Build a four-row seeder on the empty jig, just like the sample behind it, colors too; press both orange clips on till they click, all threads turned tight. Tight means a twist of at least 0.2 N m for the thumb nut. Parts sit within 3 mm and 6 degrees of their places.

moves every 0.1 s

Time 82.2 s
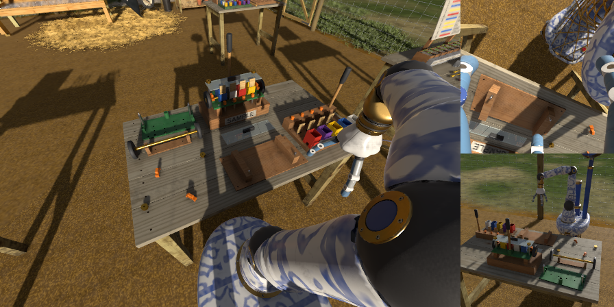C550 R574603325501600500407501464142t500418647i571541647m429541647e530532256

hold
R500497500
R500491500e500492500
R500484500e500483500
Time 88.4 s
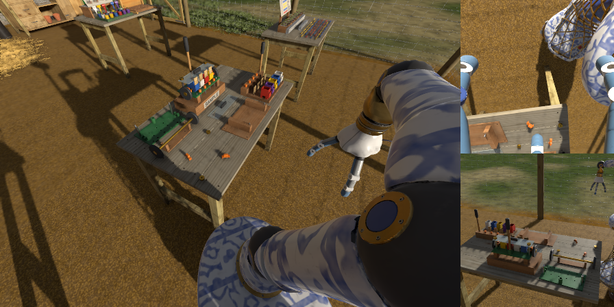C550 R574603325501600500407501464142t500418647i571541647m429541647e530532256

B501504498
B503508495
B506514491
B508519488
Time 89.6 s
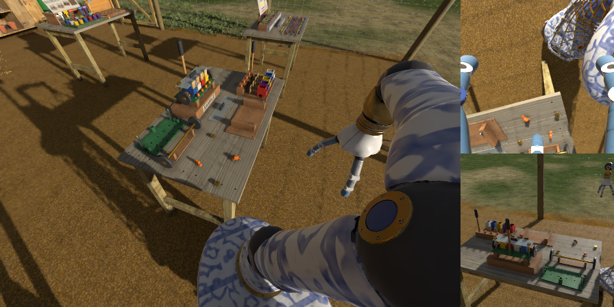C550 R573603325501600500407501464142t500418647i571541647m429541647e530532256

B525559463
B526561461
B527565459
B528567458
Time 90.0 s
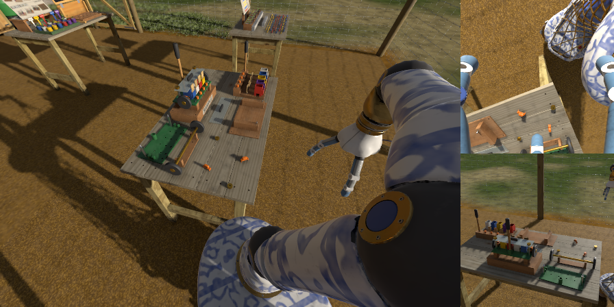C550 R573603325501600500407501464142t500418647i571541647m429541647e530532256

B529568457
B529569456
B529570456
B530571455
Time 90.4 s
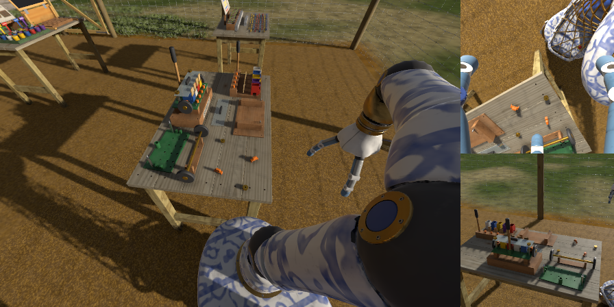C550 R573603325501600500407501464142t500418647i571541647m429541647e530532256

B530571455
B530570455
B530569456
B529569457
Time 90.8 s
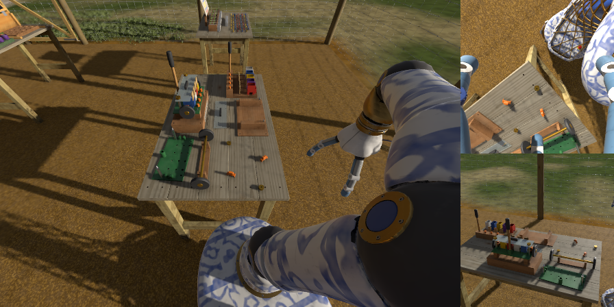C550 R573603325501600500407501464142t500418647i571541647m429541647e530532256

B528568457
B527565458
B527562461
B525560463
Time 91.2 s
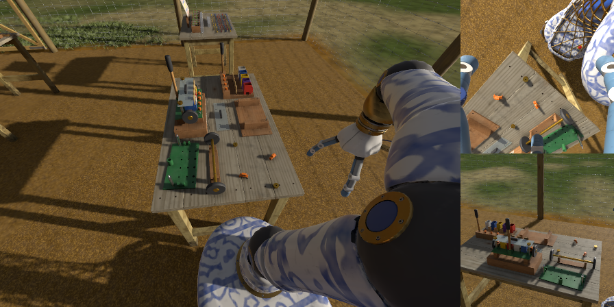C550 R574603325501600500407501464142t500418647i571541647m429541647e527532256

B523556465
B522553466
B521550468
B519546471
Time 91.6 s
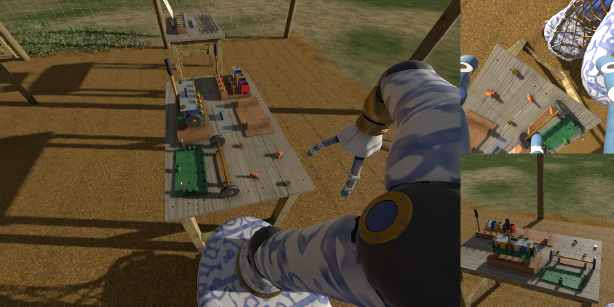C550 R574603325501600500407501464142t500418647i571541647m429541647e531532256

B517541474
B514536478
B512531481
B510526483
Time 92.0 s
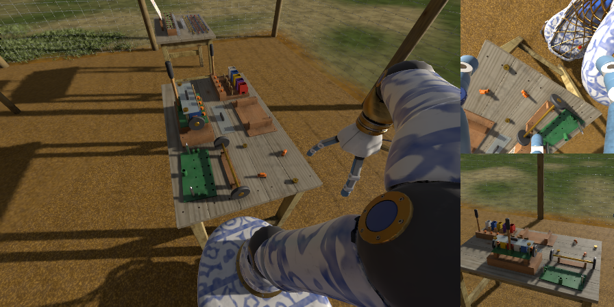C550 R574603325501600500407501464142t500418647i571541647m429541647e531532256

B509521486
B506516490
B504511494
hold
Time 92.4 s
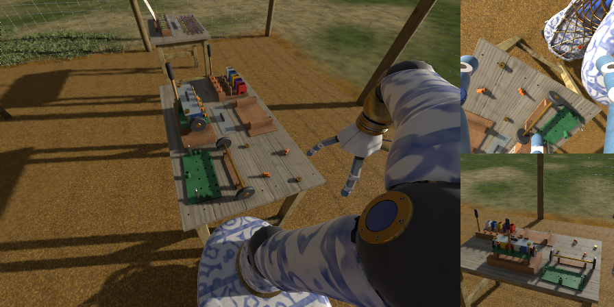C550 R574603325501600500407501464142t500418647i571541647m429541647e531532256

hold
hold
hold
hold
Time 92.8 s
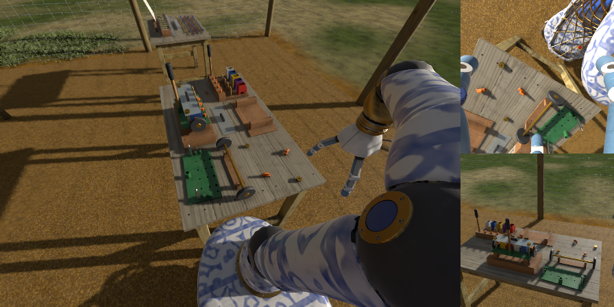C550 R574603325501600500407501464142t500418647i571541647m429541647e530532256

hold
hold
R499500501500501500500
R497499503500503499500
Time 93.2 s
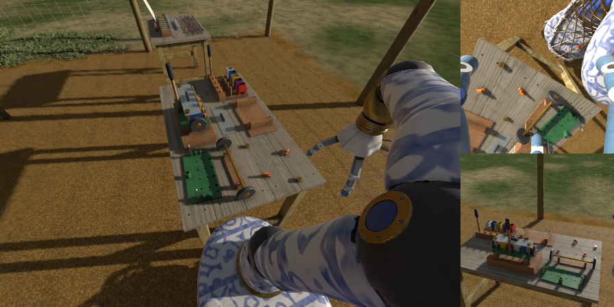C550 R573603325501600500406501465142t500418647i571541647m429541647e530532256

R494499506500506499500
R490498509499509498500
R486497513499513497500
R481497516500516496500e499499505
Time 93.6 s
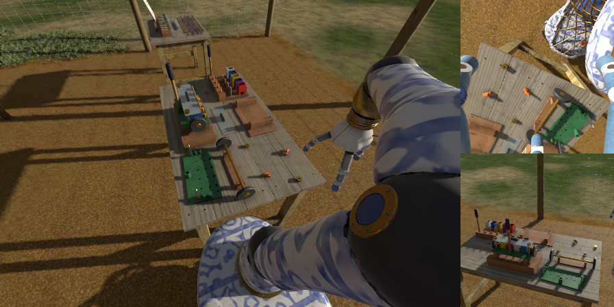C550 R570602329504600499403504477142t500418647i571541647m429541647e529532258

R477497518501519496500e500499505
R474497519501521496500e498499507
R470497520501524495500e496498509
R466498520502526494500e495498509
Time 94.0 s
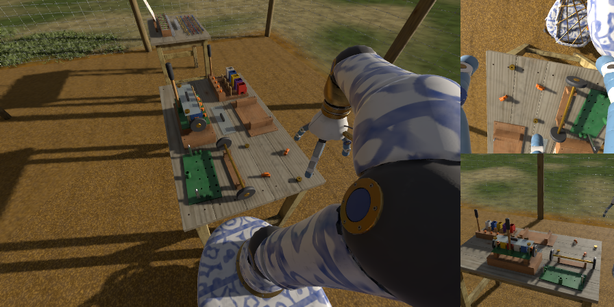C550 R559601337510599498401511507142t500418647i571541647m429541647e528531261

R463499520504527494500e495498508
R461500518506528495500
R460500516506528495500
R458500513507528495500
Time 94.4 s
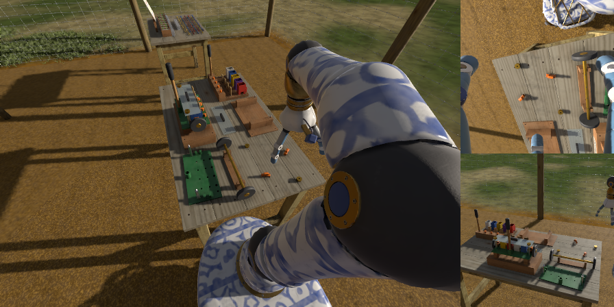C550 R543601345519598499413517546142t500418647i571541647m429541647e526530265

R458501511508527495500
R459502508509526496500
R461503506509525498500
R464503504509523498500
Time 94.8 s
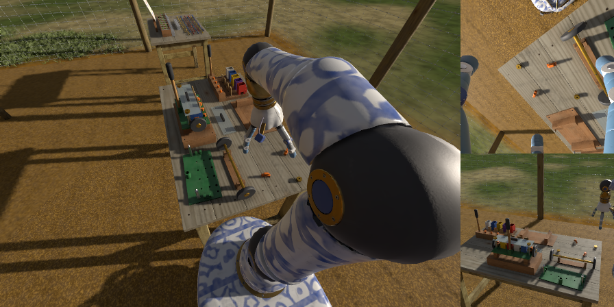C550 R526602349526597503438514577142t500418647i571541647m429541647e523530268

R467502502508521499500
R471502500508518499500
R475502499507515500500
R480502498505511500500
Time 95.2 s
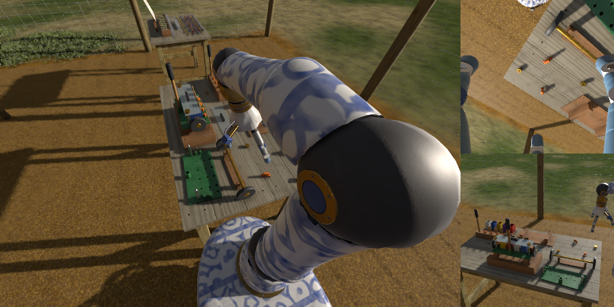C550 R513603350529595507461505592142t500418647i571541647m429541647e521530269

R485502499504508500500
R491501499503505500500
hold
R500500500500501501500
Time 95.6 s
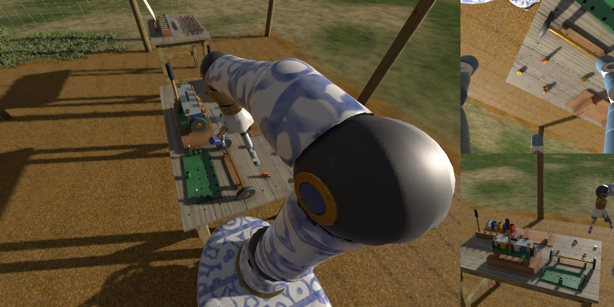C550 R509603349530595508469501595142t500418647i571541647m429541647e521530270

hold
hold
R490510503502506499500t500501500i499500500m501500500
R479522507505514498500t500507500i494497500m506497500
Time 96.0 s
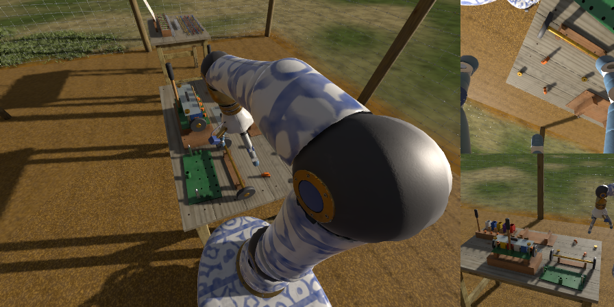C550 R507605350530595508473500596142t500418647i571541647m429541647e520530272

R468533512508521498500t500512500i490494500m510494500
R463539514510525498500t500511500i491494500m510494500
R460543514512526498500t500509499i491495499m509495499
R459544515513527498500t500506500i491495500m509495500
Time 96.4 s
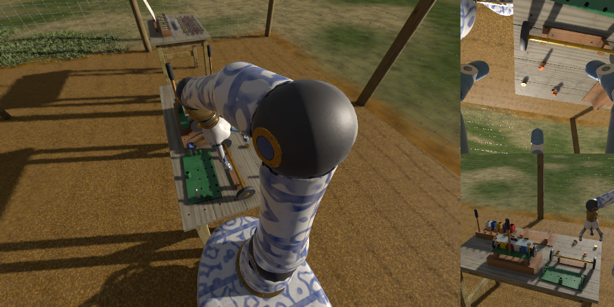C550 R493620355537593509506488599121t500431647i560534647m441534647e512531287

R459543514514526498500t500505500i490495500m509494500
R458543514514526498500t500505500i490494500m510494500
R458543514514526499500t500507500i490494500m510494500
R458544515515526499500t500508500i490494500m510494500
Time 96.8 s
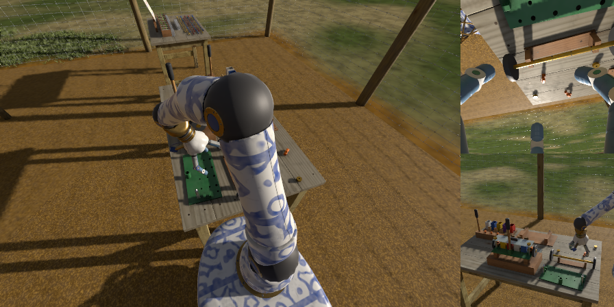C550 R476639361544589510542469585099t500438647i548528647m452527647e496540305

R459544515516525499500t500508500i490494500m510494500
R459543514516525499500t500508500i490494500m510494500
R459543514517524499500t500508500i490494500m510494500
R460542515517523499500t500509500i496497500m505498500
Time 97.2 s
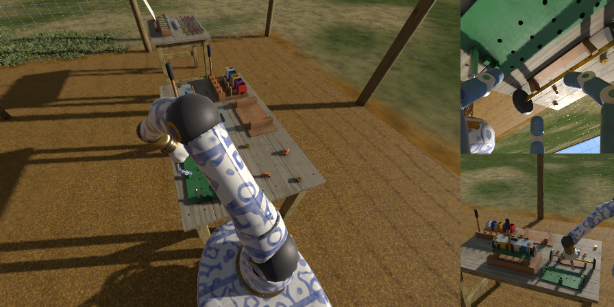C550 R459657367551585512568452556075t500448647i536521647m464521647e477556316

R465537513515520500500t500510500i495497500m505498500
R470531510513517500500t500512500i496498500m504498500
R478523508510513500500t500502500i495498499m505497499
R483517506508509500500t500512497i482490494m518489494
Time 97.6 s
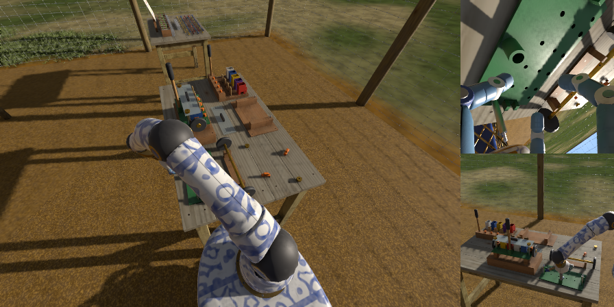C550 R447670372555582513578443527059t500460647i531518647m469518647e463573320

R491509504505504501500t500504500i499500500m500499500
R497503501t500509498i492495498m507496498
Rt500499501i508505502m492505502
R500500500500500500500t500499501
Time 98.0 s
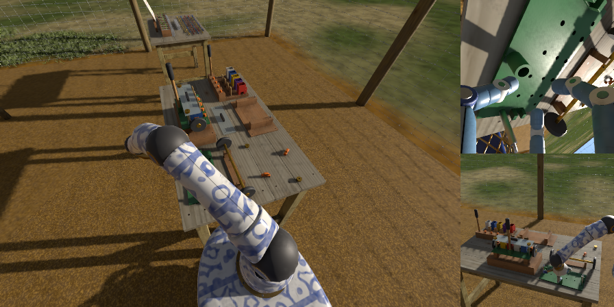C550 R444673373555582515579443521043t500467645i524514645m476514645e461575320

R500500500i507504502m494504502
hold
R501500501
R500508503
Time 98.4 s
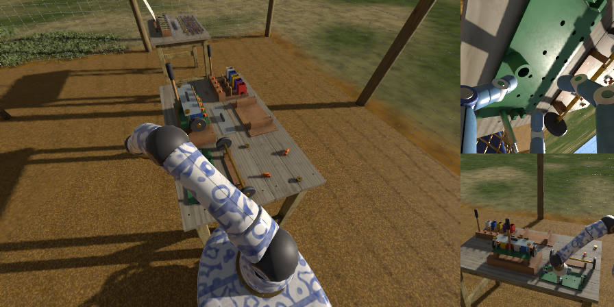C550 R444673373555582515579443521055t500464647i531518647m470518647e461576320

R499516505501500500500
R498521504
R499521501t500503500i497498500m503498500
R500520500t500505500i495497500m505497500
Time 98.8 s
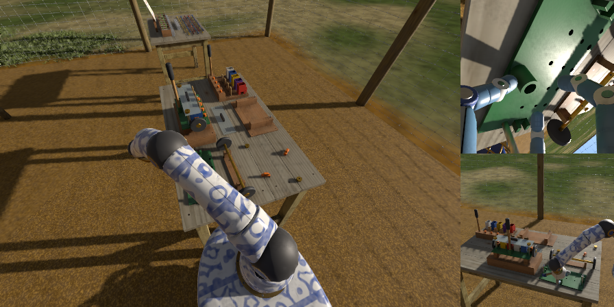C550 R444680374556582515579442521054t500465647i530518647m470518647e459581321

R500517500t500505500
R500510500t500505500i495497500m505497500
Rt500505500i495497500m505497500
Rt500505500i495497500m505497500
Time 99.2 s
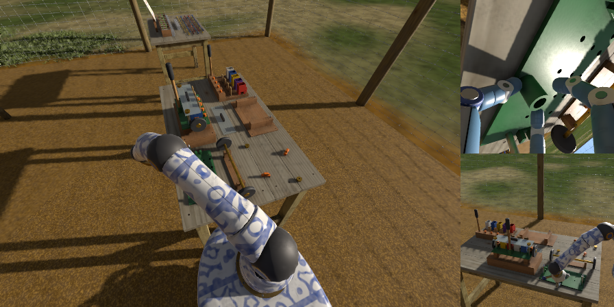C550 R444685374556582515579442521041t500471647i525514647m476514647e458585322

Rt500500499i495497500m505497500
Rt500499500i495497500m505497500
Ri495497500m505497500
Ri495497500m505497500
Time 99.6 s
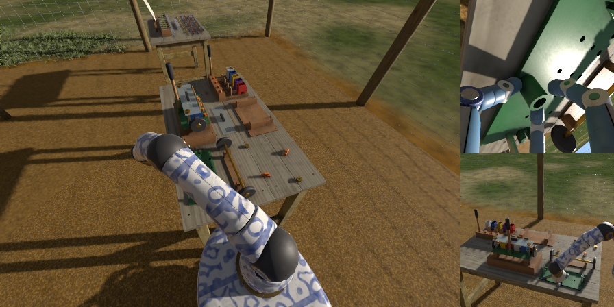C550 R444685374555582515579442521033t500470647i519511647m481511647e458584322

Ri495497500m505497500
Ri495497500m505497500
Ri497498500m505497500
Rt500508497i491495495m508495495
Rt500520492i478487485m522487485
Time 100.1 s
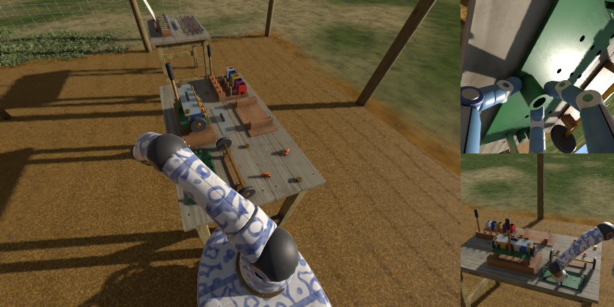C550 R444685374556582515579442521026t500471647i515509648m486508648e458584322

Rt500530485i467481472m533481472
Rt500531484i465480470m535481470
Rt500529485
R500499500500500500500
Rt500527486m534480470
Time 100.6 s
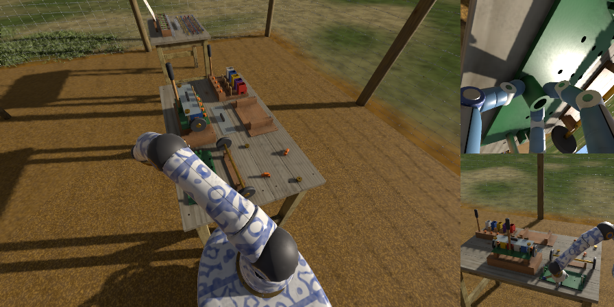C550 R444686374555582515580443521022t500475645i514508646m487508646e458584322

Ri465480470
hold
hold
R500498500
hold
Ri465481470m535481470
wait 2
R500493500501500498500
R499488500501500497500
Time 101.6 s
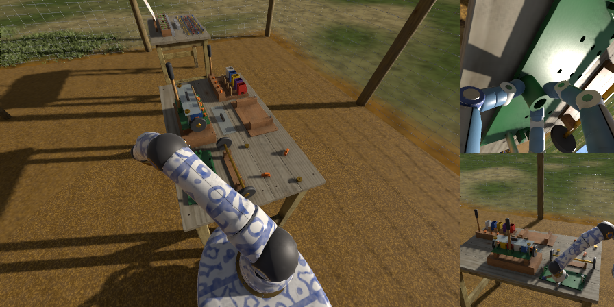C550 R444684374556582515579442521022t500475645i514508646m487508646e458584322

R499485499501500497500
R500485499501500496500
R499483499501500495500t500526487i464480468m536481468
R498484499
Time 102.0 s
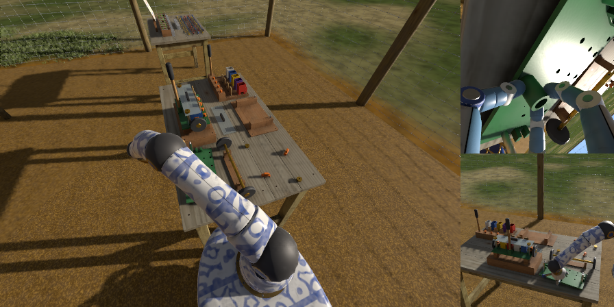C550 R443679374558580516577440521022t500475645i514509647m486508647e458582320

R499490499501500497500e500500500
hold
hold
hold
R500496499501500498500t500525488m537483468
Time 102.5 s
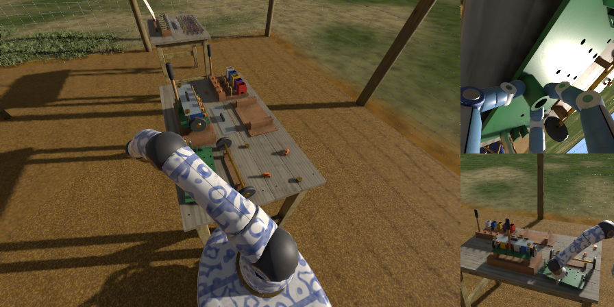C550 R443678374558580516577439521022t500475645i514509647m486507647e458582321

hold
R501489500501501498500
R502477500500502498500
R508463504500505497500
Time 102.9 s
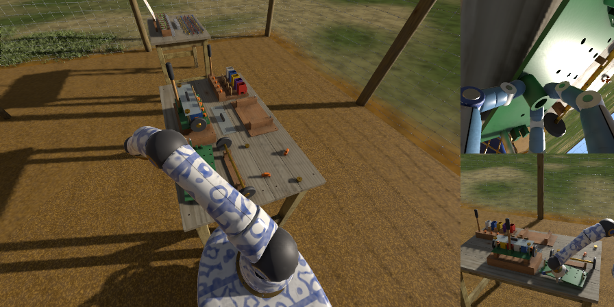C550 R444673374559580515577440519022t500475645i514509647m486507647e459580320

R516455509501508498500m538484467
R527456517501510498500
R537465522500510498500
R543476525500510497500
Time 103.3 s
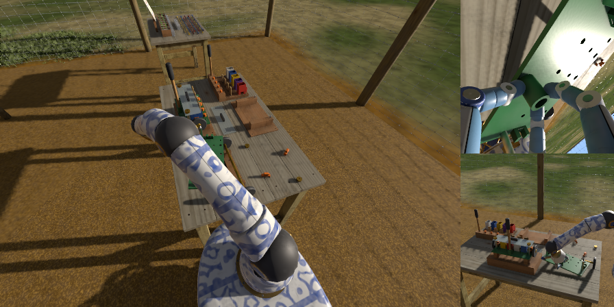C550 R457657382560580507579440508022t500475645i514509647m487508647e466571322

R544484525500509497500
R538489521500507497500
R529492515500505497500t500524489i463480467
R517494509501503497500
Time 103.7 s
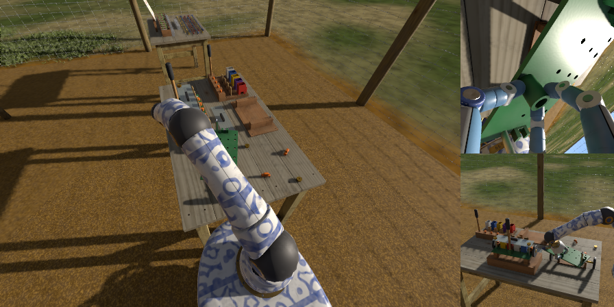C550 R471654390561579500579439501022t500475645i514509647m487508647e473570327

R507495503
R501496500
R500497499500500498500
hold
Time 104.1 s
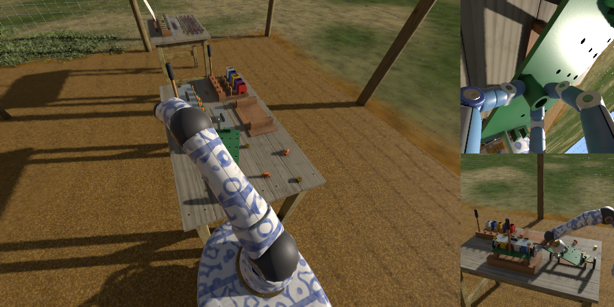C550 R472654390561579500579439500022t500475645i514509647m487508647e474569328

R500497499500500497500t500524490i463479466m538484466
B499497502
B497494504
B496490506
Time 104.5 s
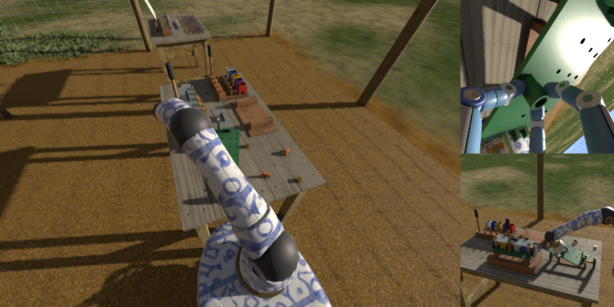C550 R472654390562578500578438500022t500475645i514509647m487508647e473570328

B495487509
B494483511
B492480513
B491476515
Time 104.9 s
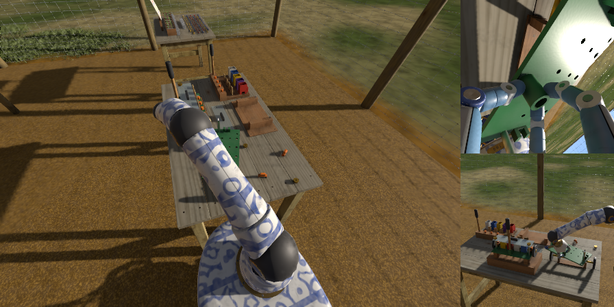C550 R472654390562578500578438500022t500475645i514509647m487508647e473570328

Rt500523490m539485466 B490473517
B488470519
B487468521
R500496499 B486464523
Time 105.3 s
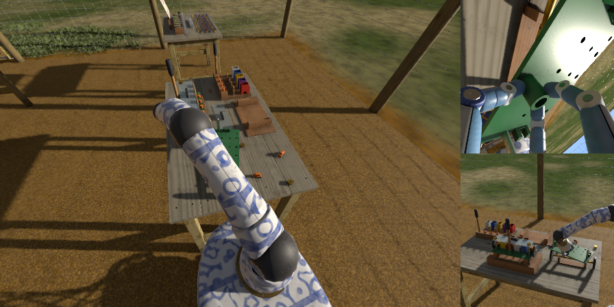C550 R472654390562578501578438500022t500475645i514509647m487508646e472570329

B486462525
B485459527
B484456528
B483454529
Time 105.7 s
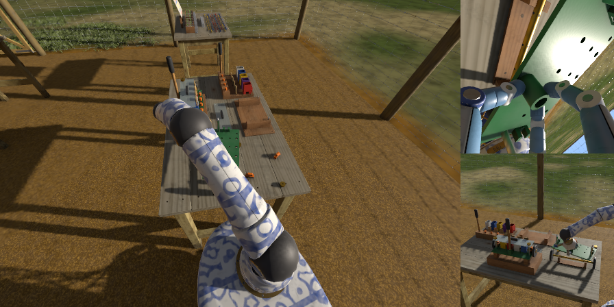C550 R472654390562578501578438500022t500475645i514509647m487508646e472570329

B482452531
B481450532
B481449533
Rt500522491i463480466 B481447534
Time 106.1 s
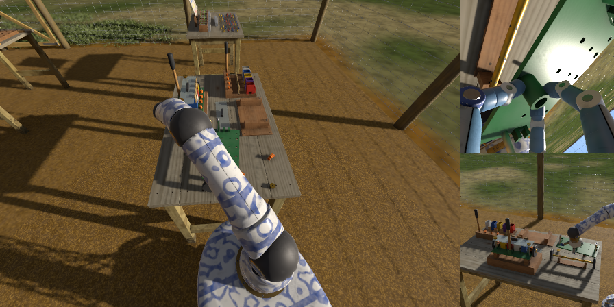C550 R472654390562578501578438500022t500475645i514509647m487508646e471570329

B480446535
B479444536
B479443536
B479442537
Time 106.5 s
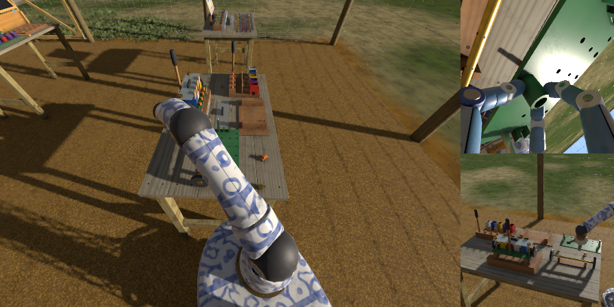C550 R472654390562578501578438500022t500475645i515508647m487508646e471570329

B479442537
B479442537
B479442537
Rt500521491i462481465m539486465 B479443537
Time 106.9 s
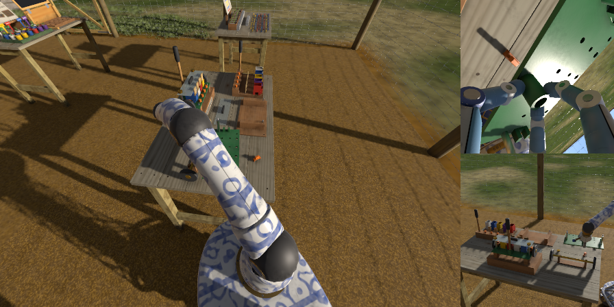C550 R472654390562579501579438500022t500475645i515508647m487508646e473570328

B479443537
B479443537
B479444536
B480445535
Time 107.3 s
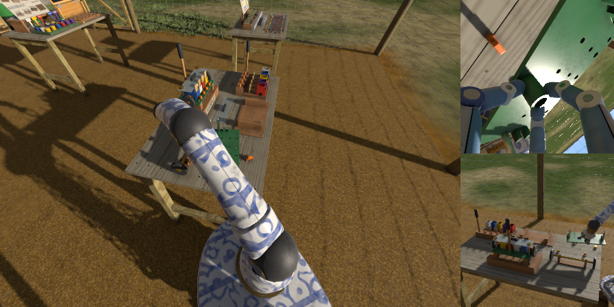C550 R472654390562578501578438500022t500475645i515509647m487508646e471570329

B480446534
B481448533
B481450532
B482452531
